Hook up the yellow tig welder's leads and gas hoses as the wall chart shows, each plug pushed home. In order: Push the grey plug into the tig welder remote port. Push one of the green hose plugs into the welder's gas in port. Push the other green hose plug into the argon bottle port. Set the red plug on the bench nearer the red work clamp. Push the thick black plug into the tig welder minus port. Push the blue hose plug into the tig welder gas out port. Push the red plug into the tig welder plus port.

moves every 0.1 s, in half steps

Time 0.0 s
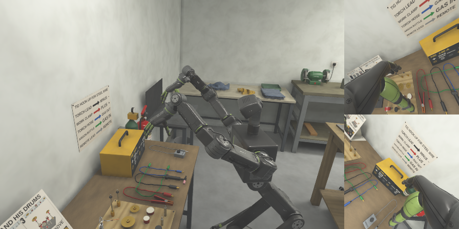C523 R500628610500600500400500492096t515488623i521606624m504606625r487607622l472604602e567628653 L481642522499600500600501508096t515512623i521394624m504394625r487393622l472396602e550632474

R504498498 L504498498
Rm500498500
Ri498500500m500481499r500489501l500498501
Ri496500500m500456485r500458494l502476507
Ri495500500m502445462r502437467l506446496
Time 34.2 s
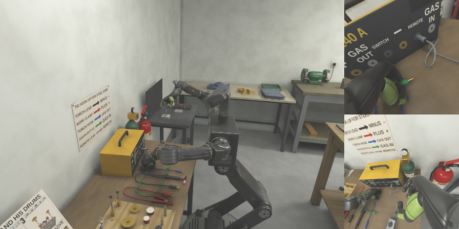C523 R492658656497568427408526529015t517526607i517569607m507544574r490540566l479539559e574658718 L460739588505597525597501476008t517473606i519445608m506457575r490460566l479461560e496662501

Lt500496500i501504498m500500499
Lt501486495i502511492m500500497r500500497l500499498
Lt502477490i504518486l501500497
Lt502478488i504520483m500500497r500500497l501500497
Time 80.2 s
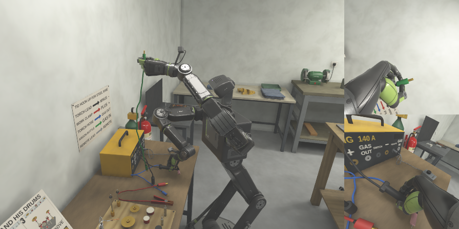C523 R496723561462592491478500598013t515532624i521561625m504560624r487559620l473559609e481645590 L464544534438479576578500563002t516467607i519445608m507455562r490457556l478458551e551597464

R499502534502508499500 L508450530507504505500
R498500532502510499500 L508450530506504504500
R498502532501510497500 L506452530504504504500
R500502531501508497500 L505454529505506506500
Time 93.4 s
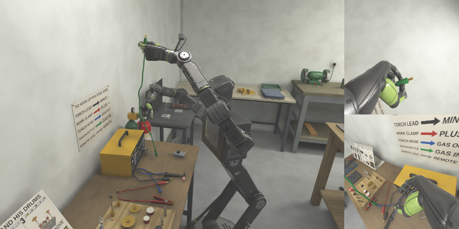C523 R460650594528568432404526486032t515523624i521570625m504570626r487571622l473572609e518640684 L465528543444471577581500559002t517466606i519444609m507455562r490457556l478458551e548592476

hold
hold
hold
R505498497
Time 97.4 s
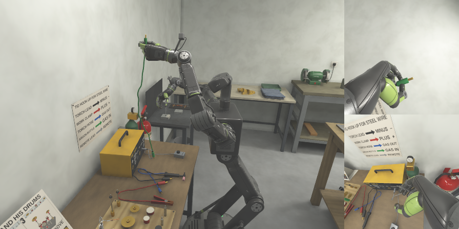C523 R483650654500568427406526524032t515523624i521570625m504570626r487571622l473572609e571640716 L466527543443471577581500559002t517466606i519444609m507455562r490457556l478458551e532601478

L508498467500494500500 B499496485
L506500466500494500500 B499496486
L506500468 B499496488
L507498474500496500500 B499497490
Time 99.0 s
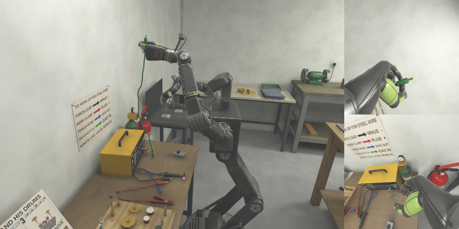C523 R489650663496568427408526530032t515523624i521570625m504570626r487571622l473572609e580640719 L466528543444471578581500559002t517466606i519444609m507455562r490457556l478458551e529604480

hold
hold
hold
hold
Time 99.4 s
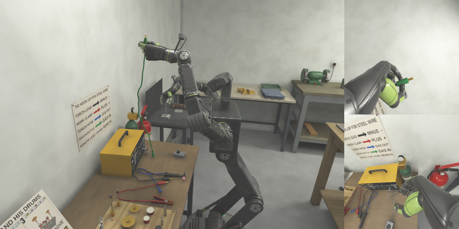C523 R489650663496568427408526530032t515523624i521570625m504570626r487571622l473572609e580640719 L466528543444471578581500559002t517466606i519444609m507455562r490457556l478458551e529604480

hold
hold
Lt503481490i507526475
hold
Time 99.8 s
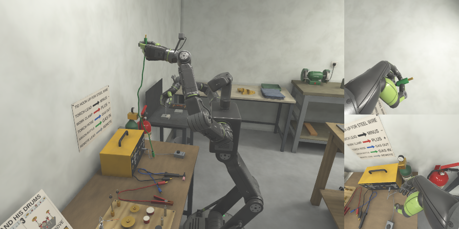C523 R489650663496568427408526530032t515523624i521570625m504570626r487571622l473572609e580640719 L466528543444471578581500559002t517466606i519445609m507455562r490457556l478458551e529604480

hold
hold
Lt503479487i506525478
hold
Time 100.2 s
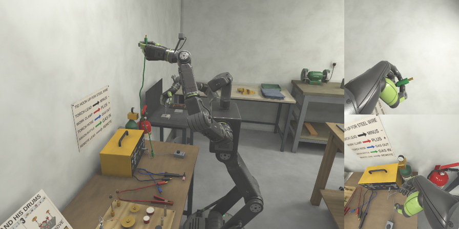C523 R489650663496568427408526530032t515523624i521570625m504570626r487571622l473572609e580640719 L466528543444471578581500559002t517468607i519446607m507455562r490457556l478458551e529604480

hold
hold
hold
hold
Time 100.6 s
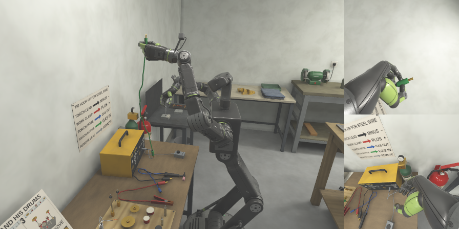C523 R489650663496568427408526530032t515523624i521570625m504570626r487571622l473572609e580640719 L466528543444471578581500559002t517468607i519446607m507455562r490457556l478458551e529604480

Lt504479487i506525480
hold
hold
hold
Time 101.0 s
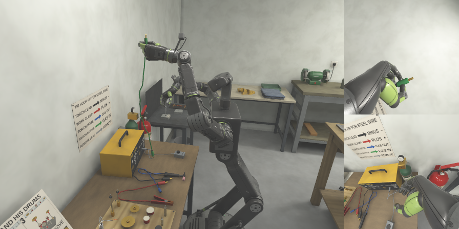C523 R489650663496568427408526530032t515523624i521570625m504570626r487571622l473572609e580640719 L466528543444471578581500559002t517468608i519446607m507455562r490457556l478458551e529604480

hold
hold
hold
hold
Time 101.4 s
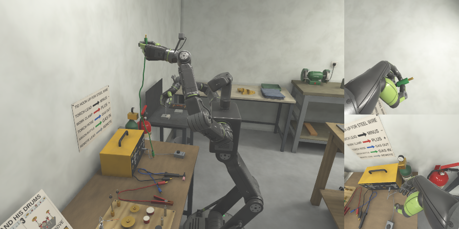C523 R489650663496568427408526530032t515523624i521570625m504570626r487571622l473572609e580640719 L466528543444471578581500559002t517468608i519446607m507455562r490457556l478458551e529604480

Lt503478486
hold
L513504513500506500500
L530512539497516499500
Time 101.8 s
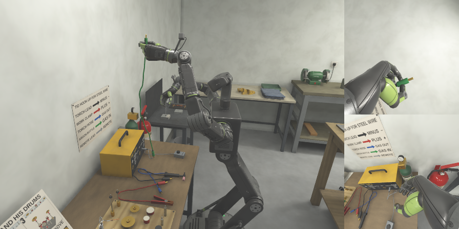C523 R489650663496568427408526530032t515523624i521570625m504570626r487571622l473572609e580640719 L466528545445471578582500557002t517468607i519445607m507455562r490457556l478458551e529604480

L544518557496522500500
L550520565496526500500
L552522568496528500500
L552520570496528500500
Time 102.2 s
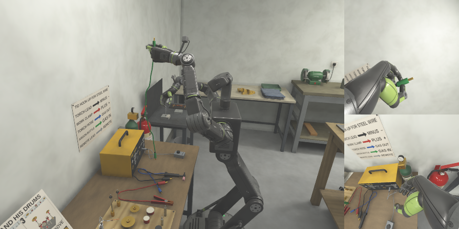C523 R489650663496568427408526530032t515523624i521570625m504570626r487571622l473572609e580640719 L476533559460474588591501542002t517468608i519445607m507455562r490457556l478458551e528605480

L550522569495528498500
L550522569495528498500e495496507
L550522569496528500500
L552522570496528500500
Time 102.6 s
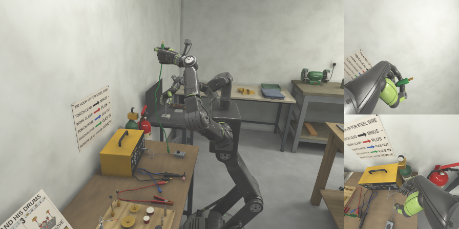C523 R489650663496568427408526530032t515523624i521570625m504570626r487571622l473572609e580640719 L487538574479478595597502522002t517468608i519445607m507455562r490457556l478458551e526604482

L552522568496528500500t504478485i506525481
L550522569496528500500
L550522569495528498500
L550522569496528500500e486490525
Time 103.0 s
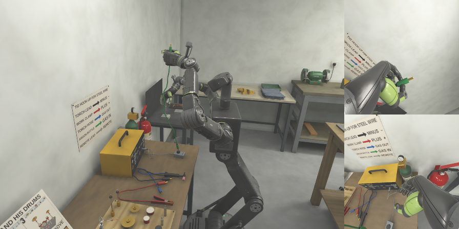C523 R489650663496568427408526530032t515523624i521570625m504570626r487571622l473572609e580640719 L498543590498481598600501502002t517467607i519445608m507455562r490457556l478458551e522603486

L550522569497526499500
L552522568496526500500
L544532557496524500500
L530550539496520500500
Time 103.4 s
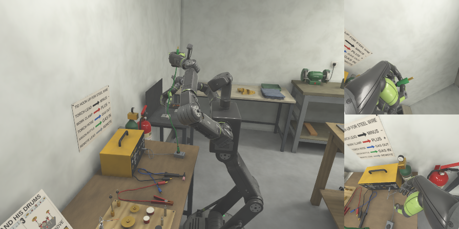C523 R489650663496568427408526530032t515523624i521570625m504570626r487571622l473572609e580640719 L509550605517484597599501483002t518467607i519445608m507455562r490457556l478458551e518601492

L516562519496516500500
L505568502496510500500
L495568485495506503500e494536470
L485564470495506503500t503480486i505523483e500542460
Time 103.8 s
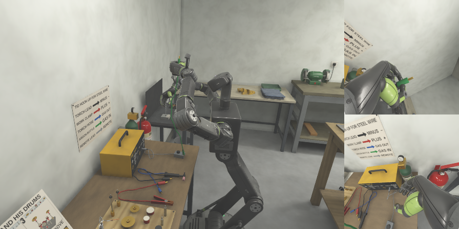C523 R489650663496568427408526530032t515523624i521570625m504570626r487571622l473572609e580640719 L510564607525488596597500475002t518467607i519445608m507455562r490457556l478458551e515608489

L476558456494504501500t502484489i504520487
L470554448492504502500t502486491i504518489
L466552445493504504500t502484489i504521486
L466552445493504504500t502481487i505523483
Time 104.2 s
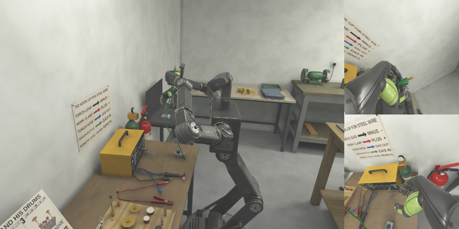C523 R489650663496568427408526530032t515523624i521570625m504570626r487571622l473572609e580640719 L503577597528492596596500472002t518467607i519445609m507455562r490457556l478458551e517619479

L467550447492502502500t502486490i505520486r500499499l500500499
L467550447492502502500t501490493i503516490
L468552449493502504500
L466552450493504504500t500492494i503515491
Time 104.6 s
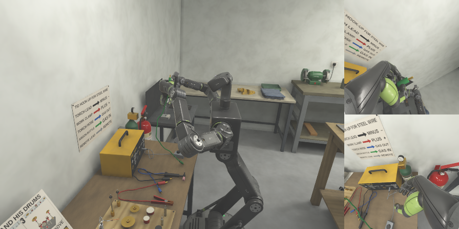C523 R489650663496568427408526530032t515523624i521570625m504570626r487571622l473572609e580640719 L496588586529498596596500471002t518467607i519445609m507455562r490456555l478458550e521631471

L466554450493504504500r500500501l501500501
L465554448493504504500
L466554450490502503500
L467552452490502503500
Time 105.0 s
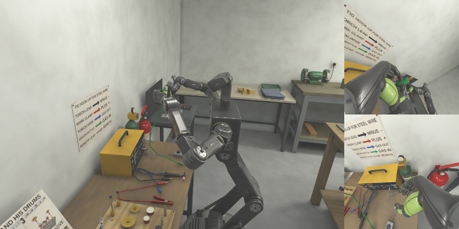C523 R489650663496568427408526530032t515523624i521570625m504570626r487571622l473572609e580640719 L488601575531504595595500469002t518467607i519444609m507455562r490456556l478458551e525642465

L471548454493504504500
L474542461495504503500
L483528475496502502500
L495510489
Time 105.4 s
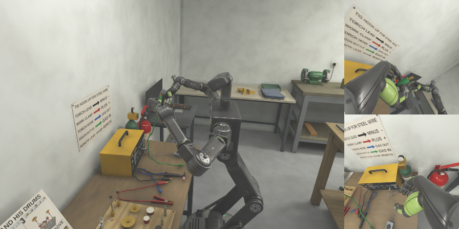C523 R489650663496568427408526530032t515523624i521570625m504570626r487571622l473572609e580640719 L482610567533508594594500467002t518467607i519444609m507455562r490456556l478458551e529647462

L501500497
hold
hold
hold
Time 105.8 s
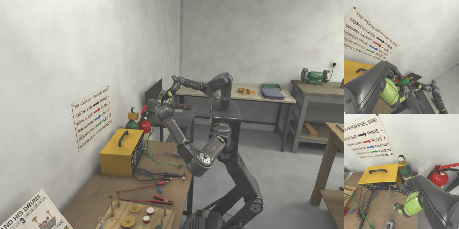C523 R489650663496568427408526530032t515523624i521570625m504570626r487571622l473572609e580640719 L482610567533508594594500467002t518467607i519444609m507455562r490456556l478458551e529647462

hold
L501498497
hold
hold
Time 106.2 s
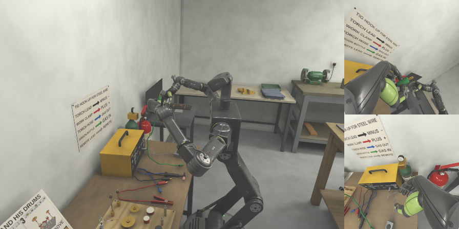C523 R489650663496568427408526530032t515523624i521570625m504570626r487571622l473572609e580640719 L482610567533508594594500467002t518467607i519444609m507455562r490456556l478458551e529647462

hold
hold
L491516482498500501500
L479534466496502502500
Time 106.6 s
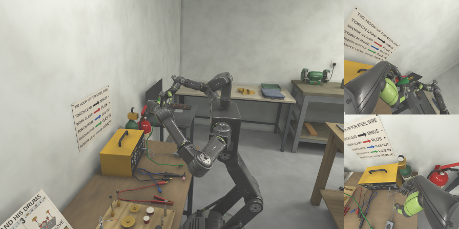C523 R489650663496568427408526530032t515523624i521570625m504570626r487571622l473572609e580640719 L480613565533510594594500467002t518467607i519444609m507455562r490456556l478458551e530648462

L470548452495502503500
L465556446495504503500
L464558444493504504500e519510488
L463560447493504504500
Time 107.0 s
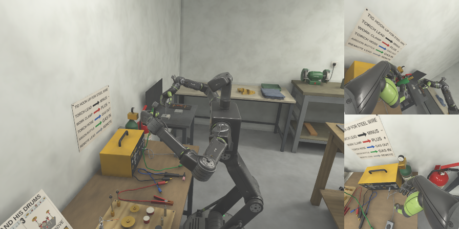C523 R489650663496568427408526530032t515523624i521570625m504570626r487571622l473572609e580640719 L472625553535514593593500464002t518467607i519444609m507455562r490456556l478458551e534651460

L464558449493504504500t500491494i503517489
L462562454493504504500t500492495i503516490
L459564467491504504500t500491494i503517489
L455570482489506505500t500492495i503516490
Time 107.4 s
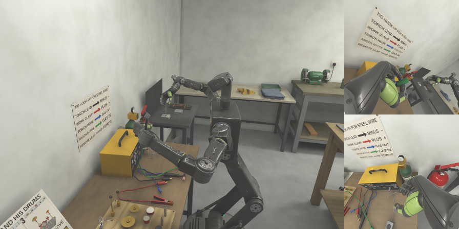C523 R489650663495568427408526530032t515523624i521570625m504570626r487571622l473572609e580640719 L463639545538521590592501461003t518467607i519445609m507455562r490456556l478458551e533654460

L454570502487508504500t500490494i503517489
L455570518485508505500t500492495i503516490
L462570532484508508500t501489493i504518488
L475570539482506509500t501486491i504520485
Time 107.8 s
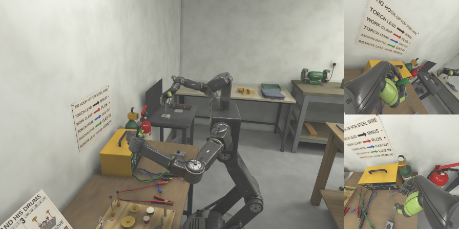C523 R489650663496568427408526530032t515523624i521570625m504570626r487571622l473572609e580640719 L454656549542532585590500456002t518467607i518445609m507455562r490456556l478458551e524659466

L495568545480504510500t501484489i505522483e478510518
L514568547478502511500t502482488i506524481e492502506
L530564548478500513500t502479486i506525479
L540562545478500513500i506526478
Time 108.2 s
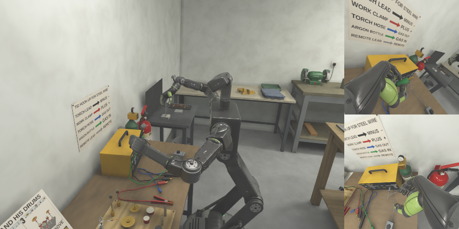C523 R489650663496568427408526530032t515523624i521570625m504570626r487571622l473572609e580640719 L457671559540548578589501454002t517467607i519445609m507455562r490456556l478458551e521661468

L543562546478500511500
L544562548478500511500t502483489i505523483r500500499
L542560549477496512500t502487492i504519487m500499499r500499498l500499499
L540560545476492510500t501492495i503516490
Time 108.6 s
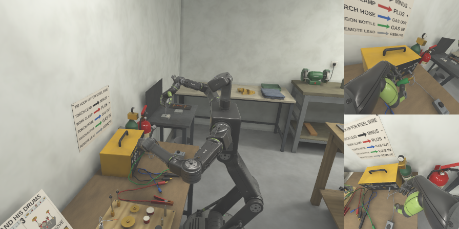C523 R489650663496568427408526530032t515523624i521570625m504570626r487571622l473572609e580640719 L465685569534564569590500456002t517467607i519444609m507455562r490456555l478458550e522661468

L537562544475486508500t501493495r500500499
L535564543473482509500r500501500l500501500
L531560540475478508500t501489493i504518487m500501501r500501501
L528558538474472506500t501490493
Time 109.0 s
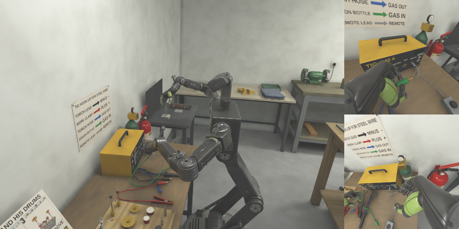C523 R489650663496568427408526530032t515523624i521570625m504570626r487571622l473572609e580640719 L472700578522577560595497468003t517467607i519445609m507455562r490457555l478458550e518661471

L524560539474468506500i504517488
L522560540472466507500i504518487l501500501
L522562540472464507500t502487492i505520485
L520560541472460507500t502484490i505522483
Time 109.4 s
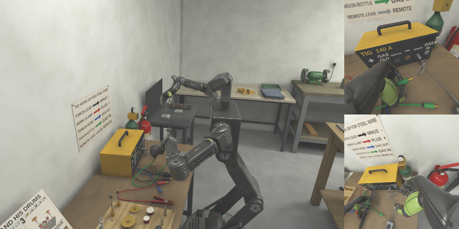C523 R489650663496568427408526530032t515523624i521570625m504570626r487571622l473572609e580640719 L476714587505588547600498494002t517467607i518445609m507455562r490457556l478458551e508669483

L519558542475454503500t503482489i506524481
L516556541476448501500t503480487i506525479
L514552538479444497500t503479486i506526478e461538633
L511546535480442496500e464510634
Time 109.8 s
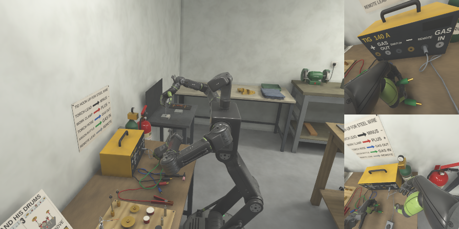C523 R489650663496568427408526530032t515523624i521570625m504570626r487571622l473572609e580640719 L478726595491595531595499532002t516466606i519445609m507455562r490457556l478458551e499680508

L507536528483448497500e472494614
L505526520488460499500e483492588
L504512509493476499500e492494551
L502502499t504483489i505524481
